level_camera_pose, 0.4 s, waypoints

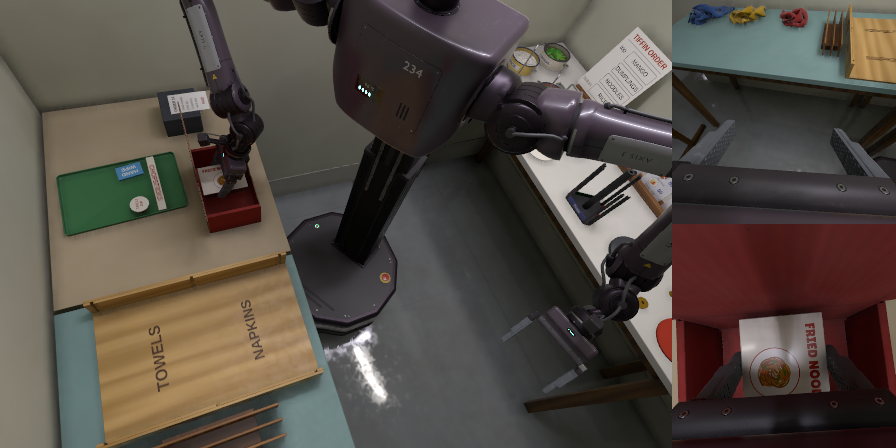R -181 989 657, -39 91 -13, -33 -1 94, 89. L 527 831 159, -66 59 -47, -50 12 86, 110. Base. Camera 1077, 13 87 48, 99 -15 0
R455747414461591487467499594089 L632708290434559453450512586110 B500500500

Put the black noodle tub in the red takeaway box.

R455760414461591487467500594076 L632708290434559453450513586110
